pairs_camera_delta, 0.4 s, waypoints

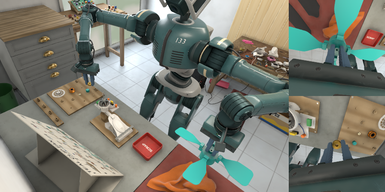R -295 -72 1021, -7 75 66, -97 -21 14, 23. L 225 182 631, -7 74 67, -74 -49 46, 13. Base. Camera 1615, 7 -74 -67

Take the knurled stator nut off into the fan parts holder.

R: position x=-36 y=+31 z=+82 rotation rx=-0.8 ry=+5.7 rz=+5.4 grip=-23 | L: position x=+0 y=+0 z=-1 rotation rx=-0.2 ry=+0.1 rz=-0.2 grip=-13 | base forward=+0 left=+0 turn_left=+0.0
